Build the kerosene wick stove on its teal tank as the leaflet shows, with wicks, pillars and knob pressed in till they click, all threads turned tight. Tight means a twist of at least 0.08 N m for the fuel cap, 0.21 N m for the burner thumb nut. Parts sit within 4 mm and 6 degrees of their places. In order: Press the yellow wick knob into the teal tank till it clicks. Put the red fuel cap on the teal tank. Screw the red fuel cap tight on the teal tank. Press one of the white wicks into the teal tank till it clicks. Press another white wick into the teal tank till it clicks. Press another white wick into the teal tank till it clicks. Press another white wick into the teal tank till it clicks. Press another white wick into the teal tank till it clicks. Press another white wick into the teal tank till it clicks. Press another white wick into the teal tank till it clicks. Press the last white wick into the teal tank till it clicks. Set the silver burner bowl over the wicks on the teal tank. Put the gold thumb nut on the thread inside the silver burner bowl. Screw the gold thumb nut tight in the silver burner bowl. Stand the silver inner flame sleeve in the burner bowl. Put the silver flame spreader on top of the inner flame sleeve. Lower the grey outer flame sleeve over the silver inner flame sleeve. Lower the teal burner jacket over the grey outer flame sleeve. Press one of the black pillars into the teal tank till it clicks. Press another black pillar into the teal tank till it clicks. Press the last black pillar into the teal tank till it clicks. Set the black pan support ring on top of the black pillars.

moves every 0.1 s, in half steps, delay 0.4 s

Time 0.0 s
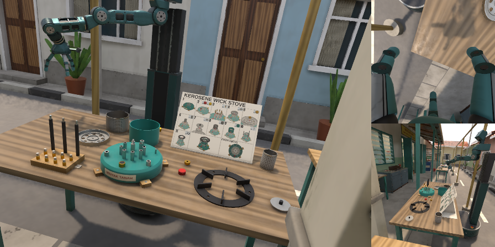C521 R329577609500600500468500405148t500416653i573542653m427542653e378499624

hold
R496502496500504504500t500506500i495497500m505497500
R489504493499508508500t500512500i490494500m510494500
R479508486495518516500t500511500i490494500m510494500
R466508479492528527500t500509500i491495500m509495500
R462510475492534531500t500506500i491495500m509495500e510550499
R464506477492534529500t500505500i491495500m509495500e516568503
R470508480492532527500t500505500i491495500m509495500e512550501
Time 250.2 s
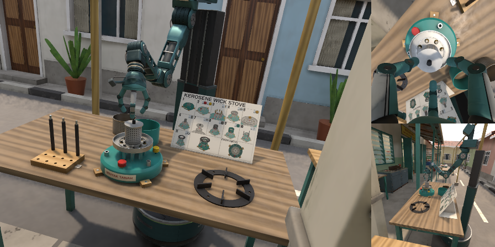C521 R452583490499600499486501599071t500455652i538522652m462522652e473560559

R456524562500516500500
R456524562500518500500
R458524563500518500500
R461524564502518499500
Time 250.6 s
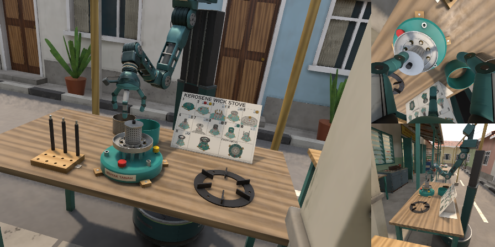C521 R444586501499600500496500600117t500432653i558533653m443533653e472564567

R464522567502518499500
R467524568501520502500
R470524569501520502500
R470524570500520500500
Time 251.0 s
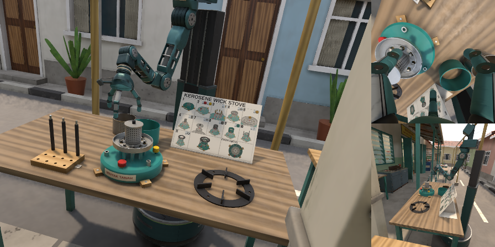C521 R435591514499600499508501600139t500422653i567539653m433539653e472568576

R472522570500518500500
R475524571502520499500
R478524572502520499500
R480524573500522500500
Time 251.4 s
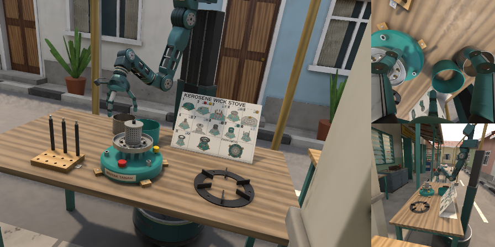C521 R428596527499600500522501598139t500422653i567539653m433539653e474571584

R483524574501522502500
R483522574503522501500
R483522574502522499500
R486524575500522500500
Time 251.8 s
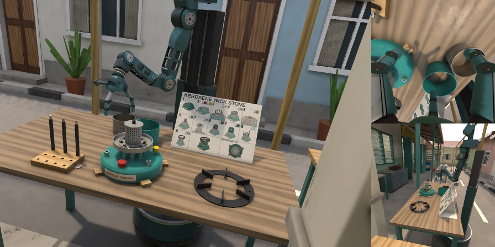C521 R423601542500600500535500594139t500422653i567539653m433539653e478573592

R487524574500524500500
R489522573503524501500
R489520569503524501500
R491520563501522502500
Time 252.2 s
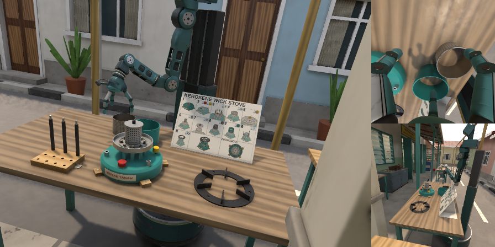C521 R419605557500600500549500587139t500422653i567539653m433539653e483574598

R491516552500518500500
R494512540502514499500
R495508527502510499500
R498506516
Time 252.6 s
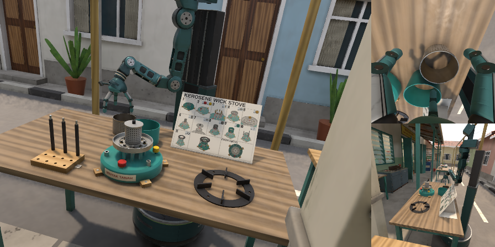C521 R417610572500600500563500577139t500422653i567539653m433539653e488575601

R499502507500502500500
hold
hold
hold
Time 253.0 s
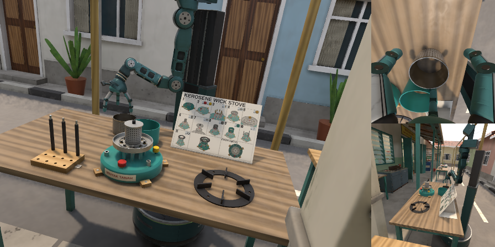C521 R415613581500600500571500570139t500422653i567539653m433539653e490575602

hold
R507498492500494500500
R516498482500488500500
R533496465500476500500
R545492453500462500500
R554490445500452500500
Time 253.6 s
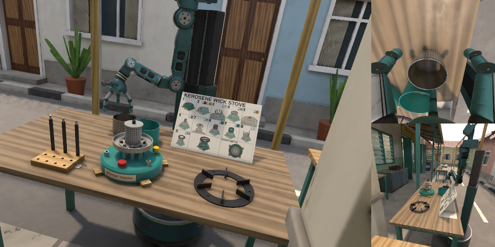C521 R415613582500600500572500569139t500422653i567539653m433539653e490575602

R557490441500446500500
R555490442500448500500
R548490450500456500500
R535492462497468499500
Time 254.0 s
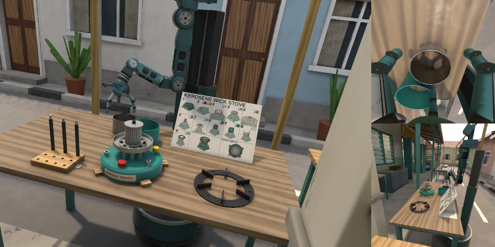C521 R421612576500600500560500580139t500422653i567539653m433539653e493575602

R524496476497480499500
R512498488499490498500
hold
hold
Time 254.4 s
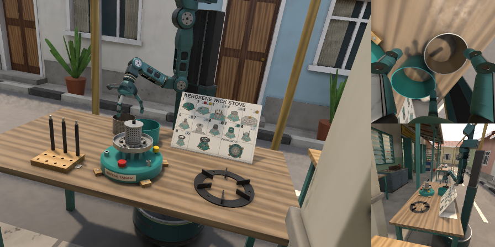C521 R432610564499600501528499596139t500422653i567539653m433539653e495575603

hold
B500500495
B500500481
B500500462
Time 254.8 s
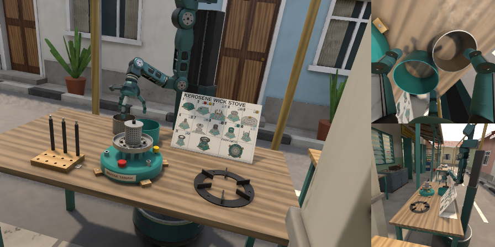C521 R435609561500600500519500598139t500422653i567539653m433539653e495575603

B500500447
B500500446
R498500501 B500500455
B500500474
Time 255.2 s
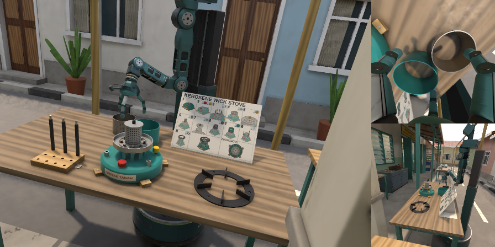C521 R434609562500600500521500598139t500422653i567539653m433539653e495575603

hold
R503500498
hold
hold
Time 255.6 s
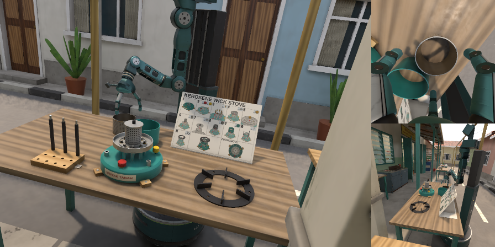C521 R427609573500600500535500594139t500422653i567539653m433539653e493575605

R498500501
hold
hold
hold
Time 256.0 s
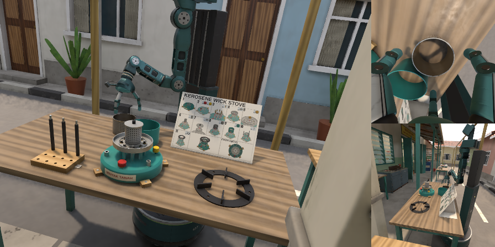C521 R426609574500600500536500593139t500422653i567539653m433539653e493575605

R500506500
R502514499
R503520501
R503518501
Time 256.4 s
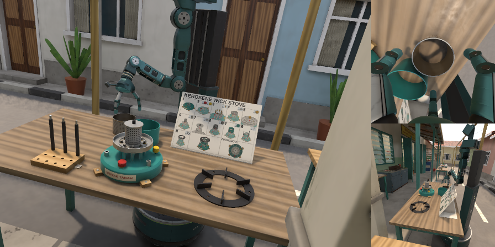C521 R426609574500600500536500593139t500422653i567539653m433539653e493575605

R500510500
R500504500
hold
hold
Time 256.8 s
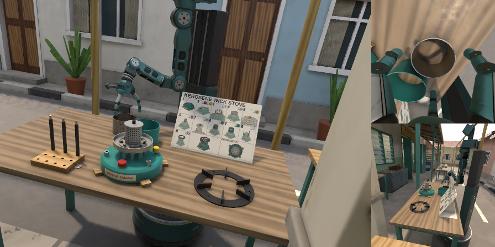C521 R426612574500600500536500593139t500422653i567539653m433539653e494575605

hold
R500512500
R500526500
R500542500
R500550500t500504500i498499500m502499500
R500548500t500506500i496498500m503498500
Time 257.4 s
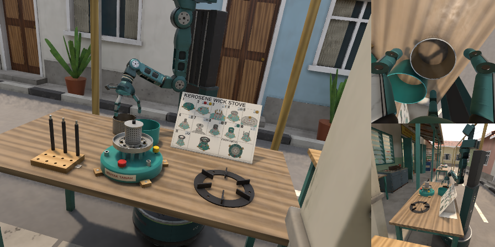C521 R426613574500600500536500593139t500422653i567539653m433539653e494575605

R500536500m503498500
R500518500i497498500m503498500
R500506500t500501500i497498500m503498500
Rt500502500i497498500m503498500
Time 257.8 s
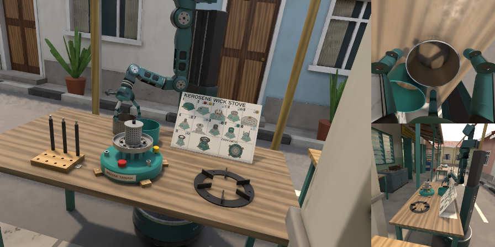C521 R426622574500600500536500593136t500424653i566538653m434538653e496575606

Rt500502500i497498500m503498500
Rt500503500i497498500m503498500
Rt500503500i501500500m503498500
Rt500499500i501500500m499500500
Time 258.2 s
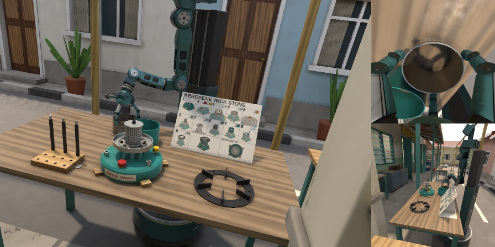C521 R426626574500600500536500593126t500428653i562536653m438536653e496575606

Rt500505501i491495501m508495501
Rt500513501i481489501m518490501
Rt500518501i475486500m525486500
R500498500
R500486500
R499472498
R495456489500498500500
R489446476500494500500
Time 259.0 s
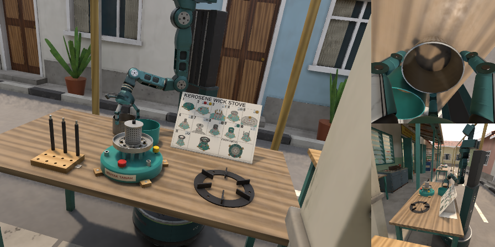C521 R426626574500600500536500593119t500432653i559534653m441534653e497575606

R480448460500490500500
R475458449500488500500
R474464440499486498500
R476464436499486498500
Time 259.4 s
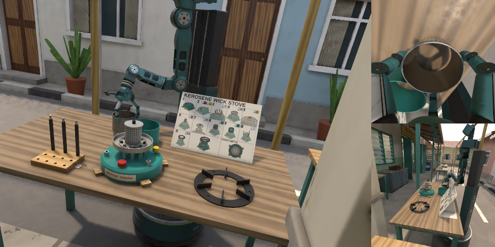C521 R426619573500600500535500594119t500432653i559534653m441534653e495575606

R485458433500484500500
R496456430500484500500
R509454431500482500500
R515454434498482501500
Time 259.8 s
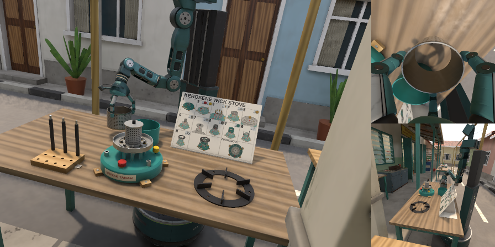C521 R422612564500600500528500596119t500432653i559534653m441534653e485575603

R524448428498480501500
R532440420499478498500
R541434411499474498500
R546434411500474500500
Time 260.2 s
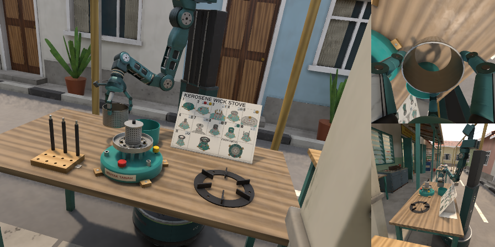C521 R421602548500600501515499599119t500432653i559534653m441534653e475573596

R550432410500474500500
R552434413499476498500
R550436417499478498500
R549440423499480498500i477486500m522486500
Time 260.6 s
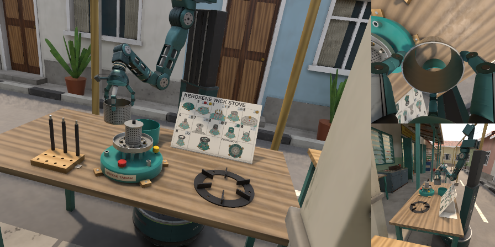C521 R428590531500600500498500600119t500432653i559534653m441534653e469570587

R545442428500482500500m522486500
R543446432498484501500i477486500m522486500
R544444429497484499500i477486500m522486500
R547442424499482498500i477486500m522485500
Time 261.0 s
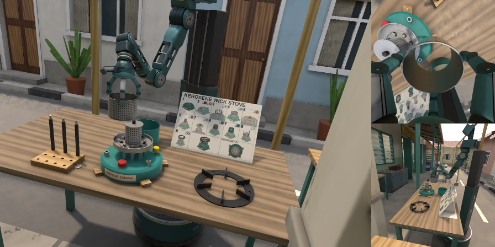C521 R438577514500600501482499598119t500432653i559534653m441534653e464564572

R546452425499484498500i477486500m522485500
R538476435500486500500i477486500m522485500
R526516456i477486500m522485500
R515552475498496501500i477486500m522485500
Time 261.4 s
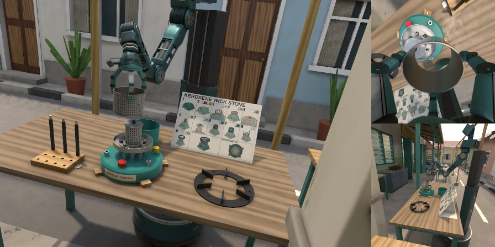C521 R447566499500600500470500595119t500432653i559534653m441534653e464557558

R505572494i477486500m522485500
R500572500i477486500m522485500
R498570501i477486500m522485500
R500570500i477485500m522485500
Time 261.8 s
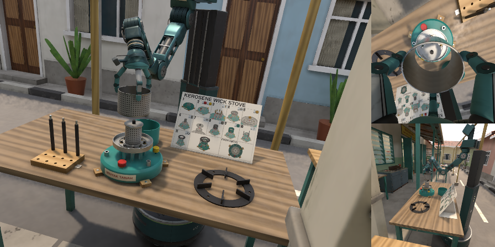C521 R454564487500600501462499593119t500432653i559534653m441534653e466549548

R500570500i477485500m522485500
R501566502i477485500m522485500
R501552502i477485500m522485500
R500536500i477485500m522485500
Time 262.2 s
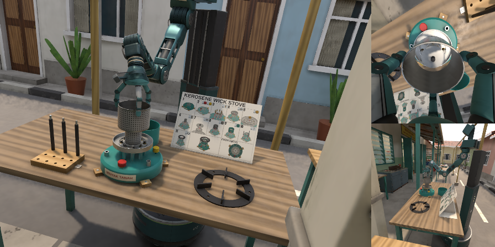C521 R455577487500600500462500593119t500432653i559534653m441534653e469555554

R500518500i477485500m522485500
Ri478485500m522485500
Ri478485500m522485500
Ri478485500m522485500
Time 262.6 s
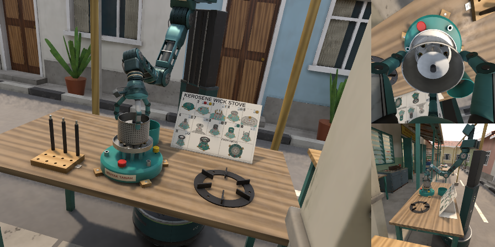C521 R455591487500600500462500593119t500432653i559534653m441534653e471559559

Ri478485500m522485500
Ri478485500m522485500
Ri478485500m522484500
Ri478485500m522484500
Ri478485500m522484500
Ri478485500m522484500
Ri478485500m522484500
R498502501i478485500m522484500
R499504503501500497500i478485500m521484500
R501508502i478485500m521484500
R500508500i478485500m521484500
R500508500i478485500m521484500
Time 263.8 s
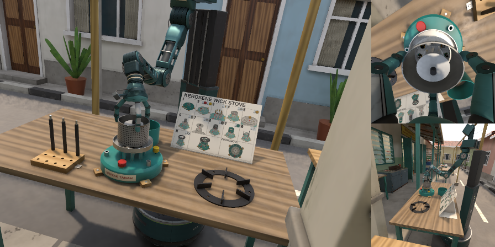C521 R455593487500600500462500593119t500432653i559534653m441534653e471560560

R500508500i478485500m521484500
R500508500i478485500m521484500
R500508500i478485500m521484500
Ri478485500m521484500
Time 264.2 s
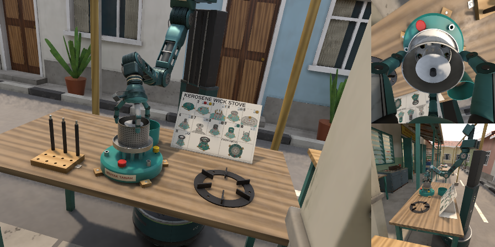C521 R455595487501600500462500593119t500432653i559534653m441534653e471560560

Ri478485500m521484500
Ri478485500m521484500
Ri478485500m521484500
Rt500513501i483488501m516488501
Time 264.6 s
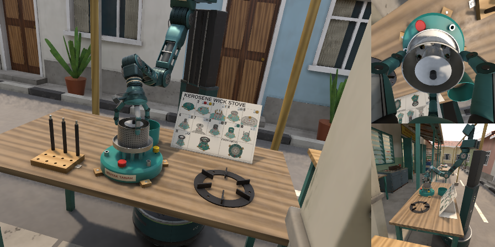C521 R455596487501600500462500593119t500432653i559534653m441534653e471560560

Rt500504501i494496501m505496501
R500498500t500499500i501500500m499500500
Rt500499500i501501500m499501500
R500498500t500499500i501501500m499501500
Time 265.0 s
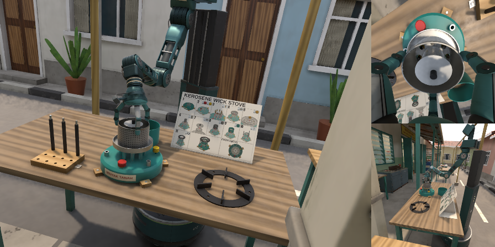C521 R455596487501600500462500593119t500432653i559534653m441534653e471561561

Rt500498500i502501500m498501500
Rt500494500i505503500m496503500
Rt500495500i504502500
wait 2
Rt500501500
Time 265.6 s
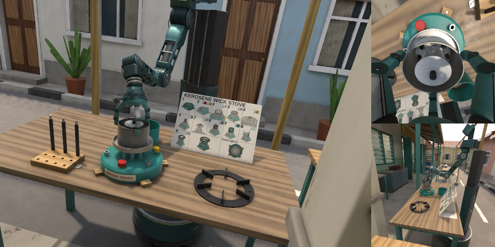C521 R455596487501600500462500593125t500429653i561535653m439535653e471560561

R500498500
R500488500
R500474500t500497500i503502500m497502500
R501452502500498500500t500491500i508505500m492505500
R501434504500496500500t500487497i512507497m488507497
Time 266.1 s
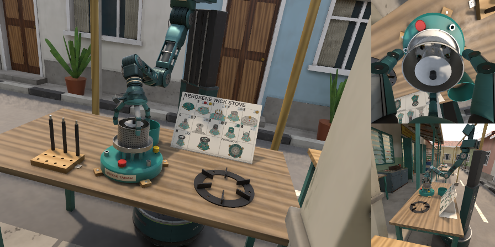C521 R455596487501600500462500593133t500424653i565537653m435537653e471560560

R506436520500494500500t500485494i513507494m487507494
R515452536500494500500t500490494
R527490561500490500500
R534520581500486500500
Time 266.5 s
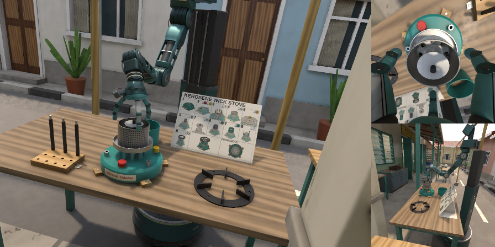C521 R455589487501600500461500592147t500418653i571541653m429541653e471559559

R537544596503484501500
R532550599502482499500
R522554603502484499500
R511556604502488499500
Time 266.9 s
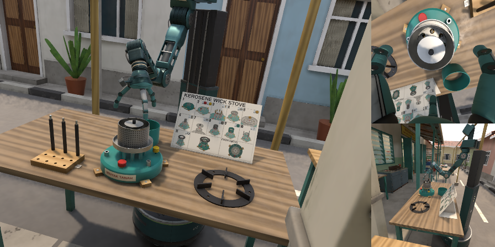C521 R459583496501600499456501590148t500406647i581547647m419547647e471561561

R499556605
R489554604
R484552603501504502500
R480552601501508502500
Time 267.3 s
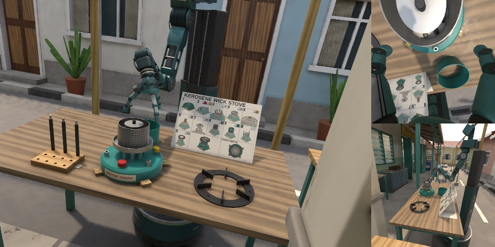C521 R464593516500600499446501584148t500406646i582547647m419547647e478570579

R478548592500512500500
R478540578502516499500
R482528556503514501500
R488518535501510502500
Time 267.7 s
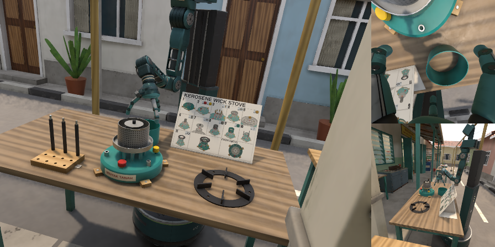C521 R462604538500600500446500584148t500406646i582547647m419547647e486575599

R494510516501504502500
hold
hold
hold
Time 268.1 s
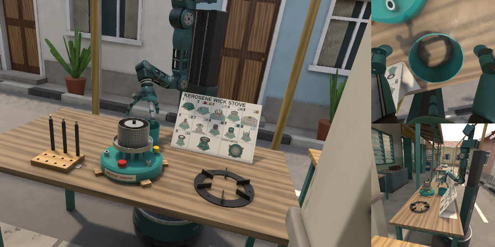C521 R458611552501600500454501589148t500406646i582547647m419547647e495574609

hold
R500510500
R498524501
R499540503
R501550502t500504503i497498502m503498502
